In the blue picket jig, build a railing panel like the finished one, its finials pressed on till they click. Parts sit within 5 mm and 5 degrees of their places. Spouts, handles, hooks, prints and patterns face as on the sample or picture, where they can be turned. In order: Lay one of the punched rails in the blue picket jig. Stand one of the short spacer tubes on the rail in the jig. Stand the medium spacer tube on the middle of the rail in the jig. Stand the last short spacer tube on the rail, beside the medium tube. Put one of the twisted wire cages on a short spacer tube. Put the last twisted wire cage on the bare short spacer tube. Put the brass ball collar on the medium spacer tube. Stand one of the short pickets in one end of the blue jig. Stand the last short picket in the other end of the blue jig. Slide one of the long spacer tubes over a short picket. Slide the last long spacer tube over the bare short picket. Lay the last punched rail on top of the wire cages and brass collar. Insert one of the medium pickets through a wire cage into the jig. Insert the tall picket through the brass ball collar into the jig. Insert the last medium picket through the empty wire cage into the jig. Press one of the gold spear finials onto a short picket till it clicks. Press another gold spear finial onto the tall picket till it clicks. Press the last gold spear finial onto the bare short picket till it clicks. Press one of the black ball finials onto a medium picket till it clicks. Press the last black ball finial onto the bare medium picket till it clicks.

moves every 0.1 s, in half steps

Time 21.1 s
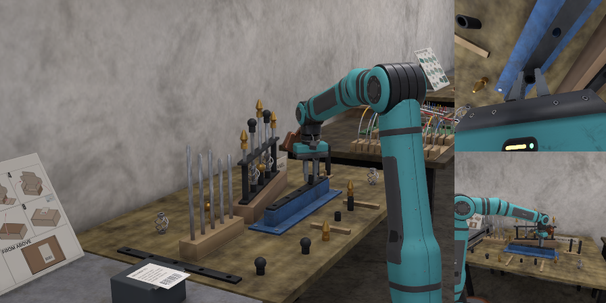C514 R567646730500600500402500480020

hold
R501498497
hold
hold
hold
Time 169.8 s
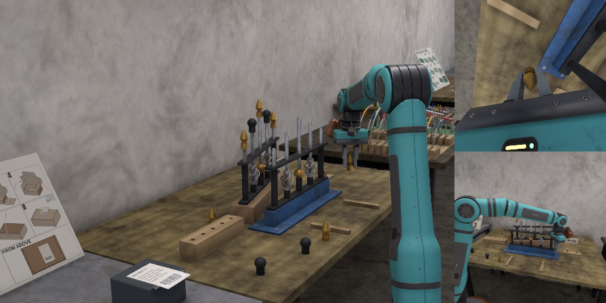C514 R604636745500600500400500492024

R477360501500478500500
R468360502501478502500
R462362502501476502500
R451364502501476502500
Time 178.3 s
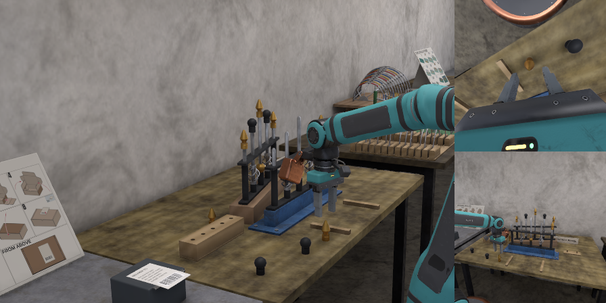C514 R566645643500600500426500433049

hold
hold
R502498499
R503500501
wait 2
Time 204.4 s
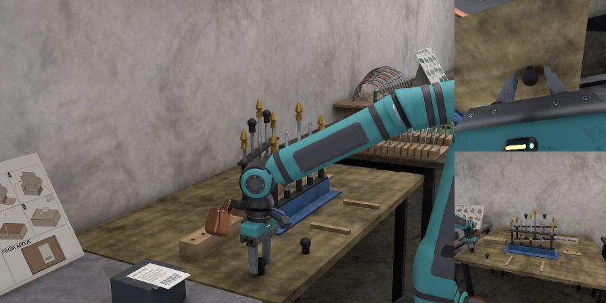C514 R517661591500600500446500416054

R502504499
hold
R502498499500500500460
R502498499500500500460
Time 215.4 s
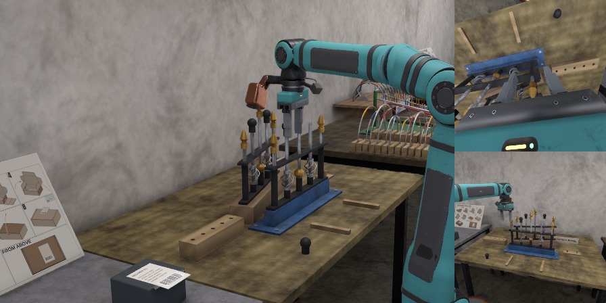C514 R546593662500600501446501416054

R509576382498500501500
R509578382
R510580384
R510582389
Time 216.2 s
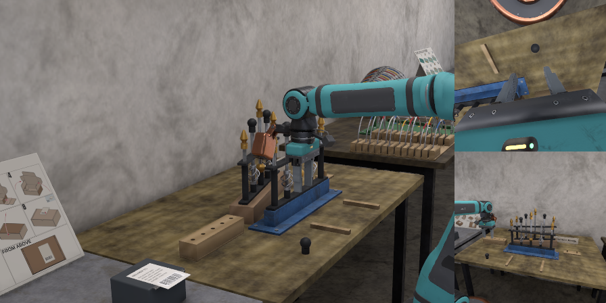C514 R549623627500600501446501416054

R505624457
R502616473
R501594487
R502570493
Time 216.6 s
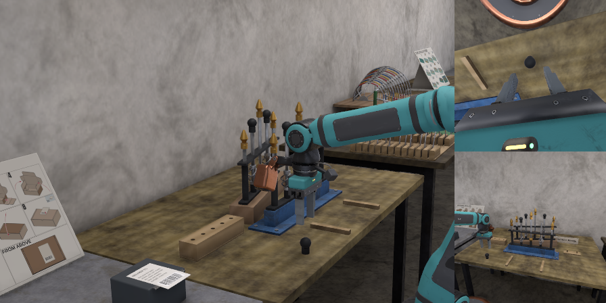C514 R549643621500600500446500416054

R501540497
R502520499500500500500
hold
hold
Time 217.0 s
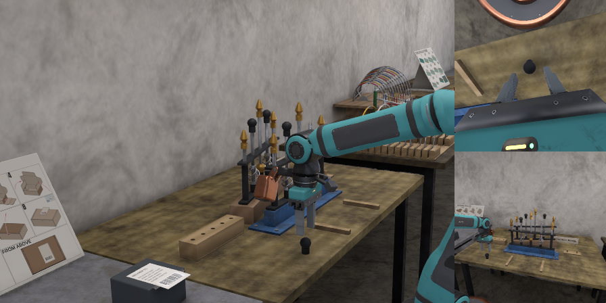C514 R549649621500600500446500416054

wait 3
R500498500
hold
hold
R501516502
R501534502
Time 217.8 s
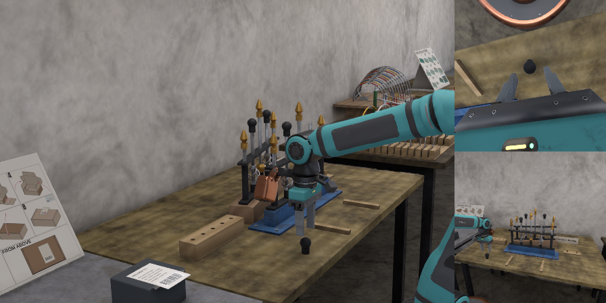C514 R549649621500600500446500416054

R501552502
R501558502
R500552500
R500540500
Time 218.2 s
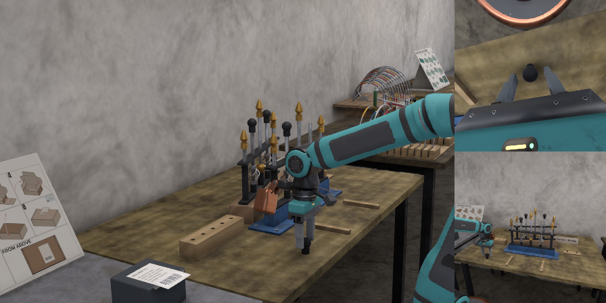C514 R549660622500600500446500416054

R502524499
R502512499
hold
hold
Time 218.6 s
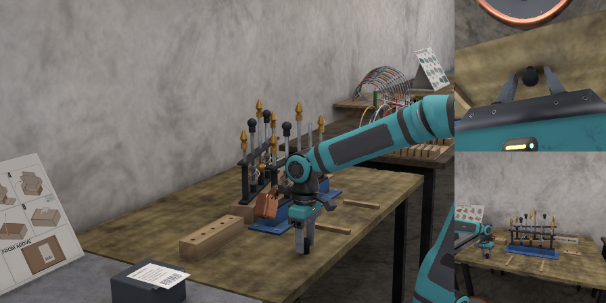C514 R549662622500600500446500416054

hold
R502498499500500500460
R502498499500500500460
R502498499500500500460
R499498498500500500469
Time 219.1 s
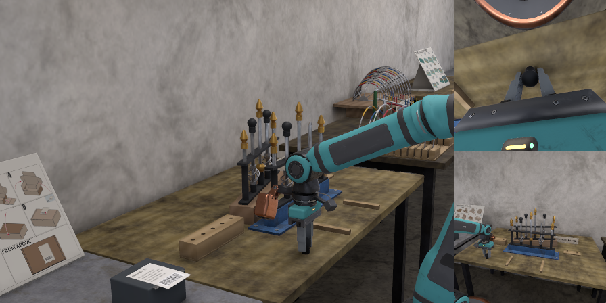C514 R549662622500600500446500416030

hold
hold
R502498499
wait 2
R502474499
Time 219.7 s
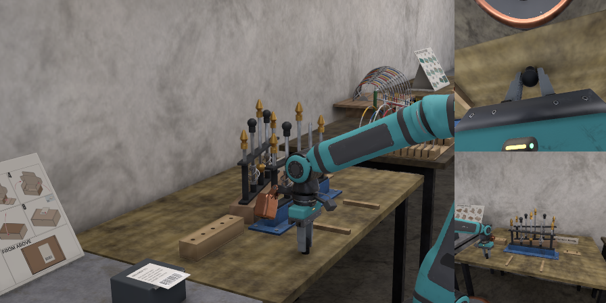C514 R549662622500600500446500416030

R502448499
R502412499
R503386501
R506370509
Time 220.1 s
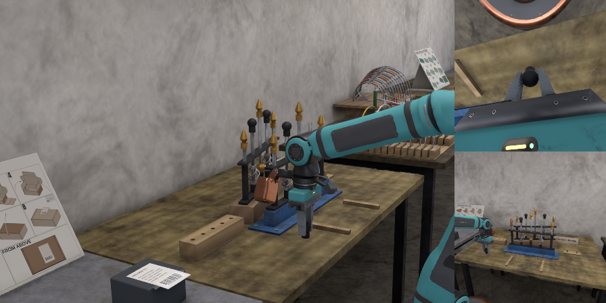C514 R549648622500600500446500416030

R509364518
R516366528
R522368539
R529376551
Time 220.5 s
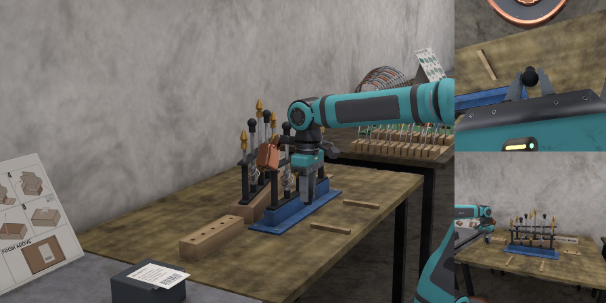C514 R551628626500600500446500416030

R534384564
R542396578
R546406589
R552418598
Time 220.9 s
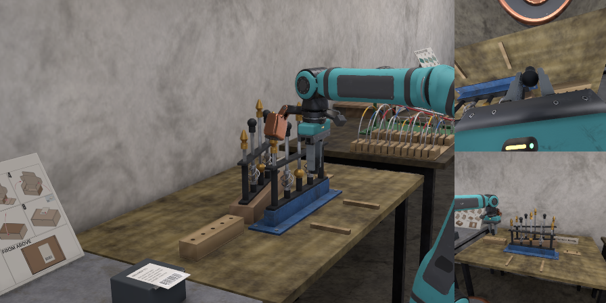C514 R558610638499600500446499416030

R555428605
R557436611
R553442617
R547444619
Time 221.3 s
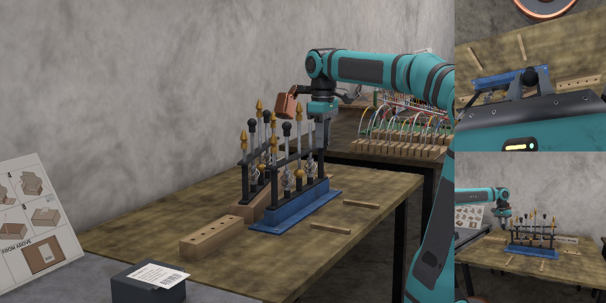C514 R567597659499600500446499416030

R540444622
R530444624
R521444625
R513444626
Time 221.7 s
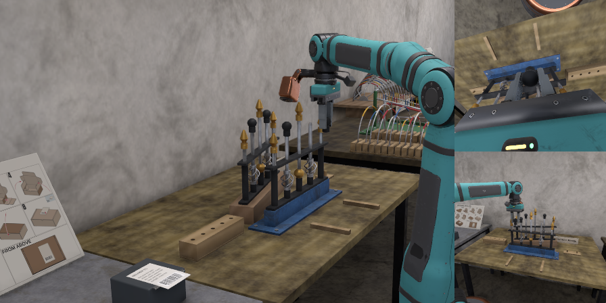C514 R572588679500600500446500416030

R507444626
R498444626
R491444624
R487446624
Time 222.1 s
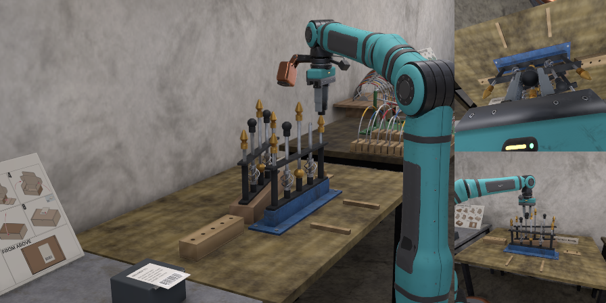C514 R571580698500600500446500416030

R485446624
R481456626
R482470623
R485512603
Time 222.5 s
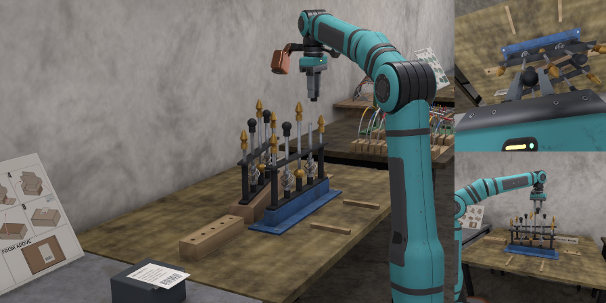C514 R568572722500600500446500416030

R489550575
R494568539
R497558514
R498536501
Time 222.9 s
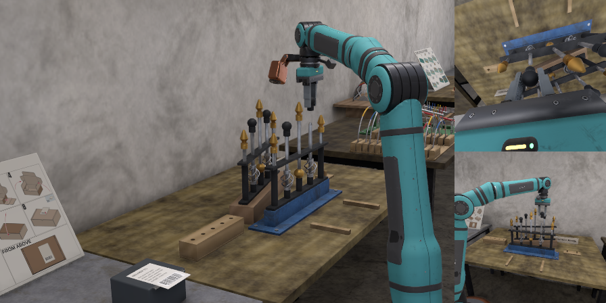C514 R567582730500600500446500416030

R499518498
hold
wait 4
R500496496
R500496494
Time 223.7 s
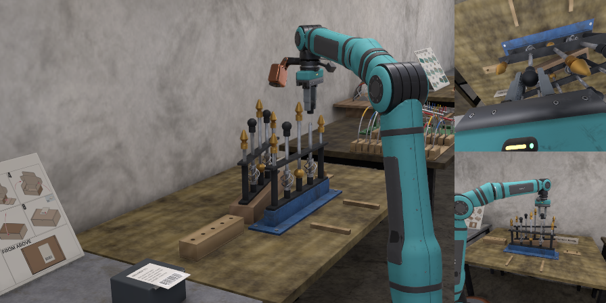C514 R567584730500600500446500416030

hold
hold
hold
R499514496503500501500
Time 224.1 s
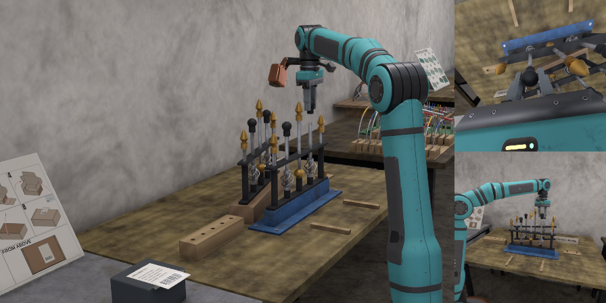C514 R567584730500600500446500416030

R499530496
R500542496
R501540497
R501536497
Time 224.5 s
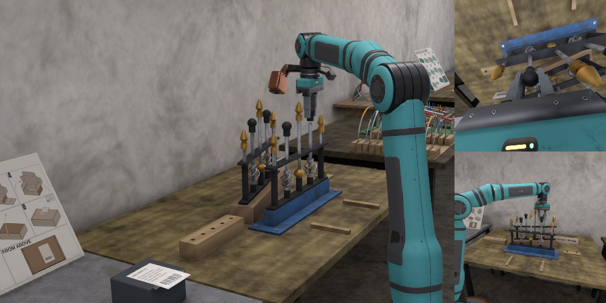C514 R567591730500600501446501416030

R501532497
R500530496
R500528496
R499526498
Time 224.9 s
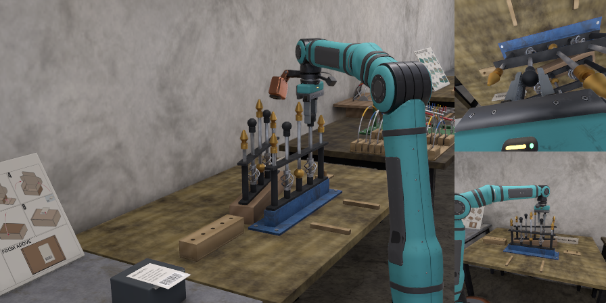C514 R567595729500600502446501416030

R498532501
R498534501
R498534501
hold
hold
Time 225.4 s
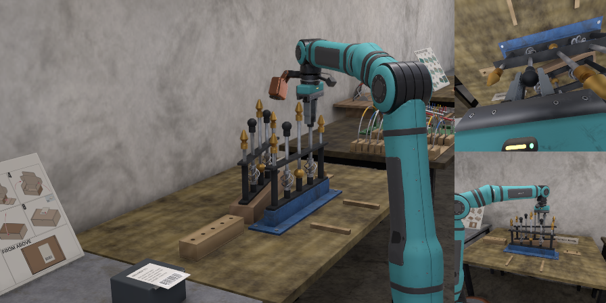C514 R567595729500600502446502416030

R500518500
R500504500
R500494500
R501488497
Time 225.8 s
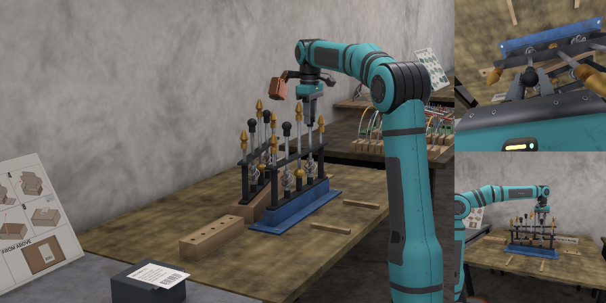C514 R567595730500600501446501416030

R502486495
R502484495
hold
hold
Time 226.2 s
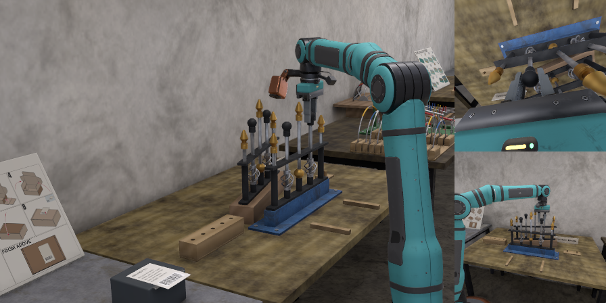C514 R567594730500600501446501416030

hold
R499500496
R499504496
R499504496
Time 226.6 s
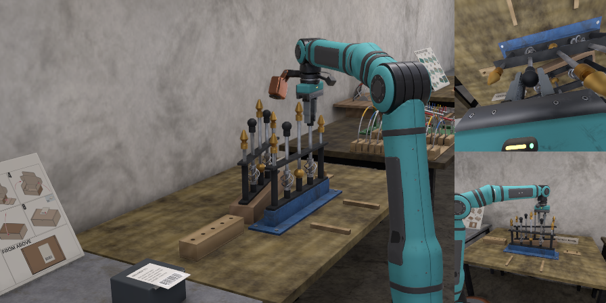C514 R567595730500600501446501416030

R500502496500500500516
hold
R501498497
hold
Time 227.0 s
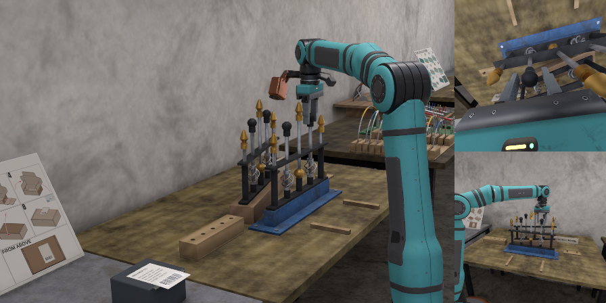C514 R567595730500600501446501416046

R499494498
R499476496
R504452494
R519432484
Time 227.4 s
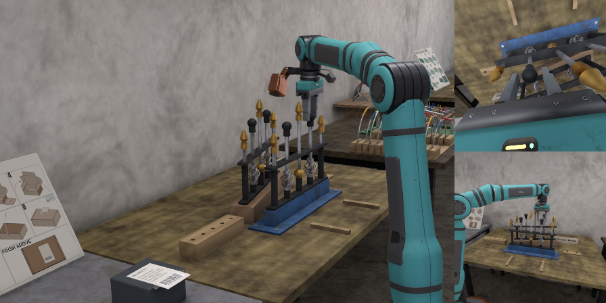C514 R567592730500600501446501416046

R542424470
R562430456
R572442448
R564464455
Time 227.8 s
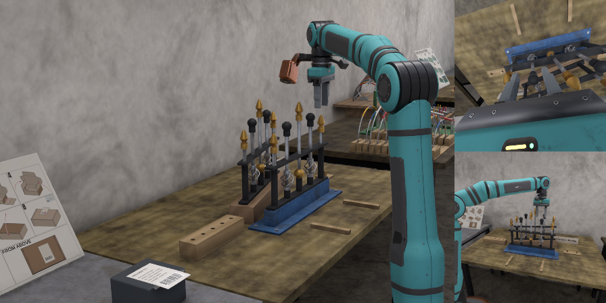C514 R577580723499600501446501416046

R547484466
R525498482
hold
R502500495
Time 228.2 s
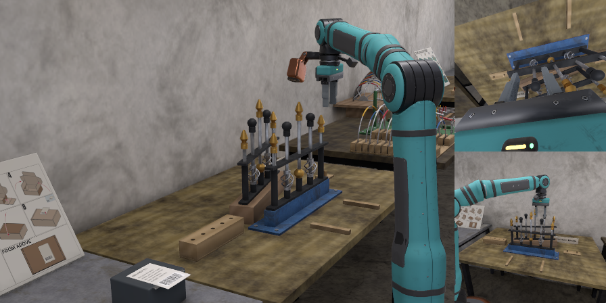C514 R582579720500600501446501416046

hold
hold
hold
hold
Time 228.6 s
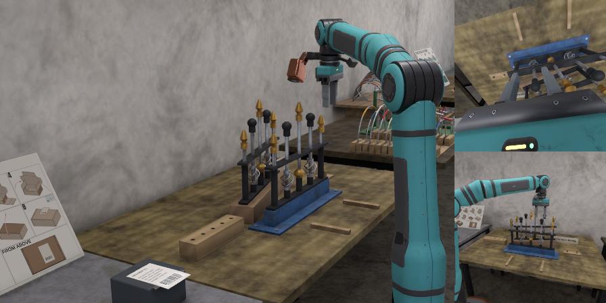C514 R582579720500600501446501416046

hold
hold
hold
hold
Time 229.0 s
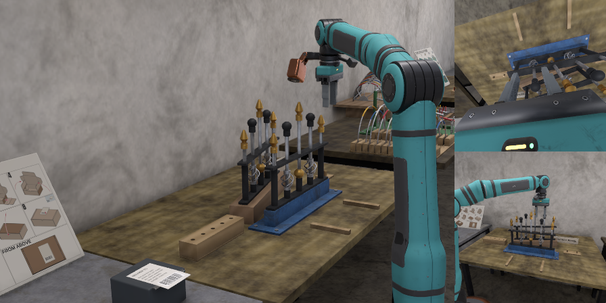C514 R582579720500600501446501416046

done
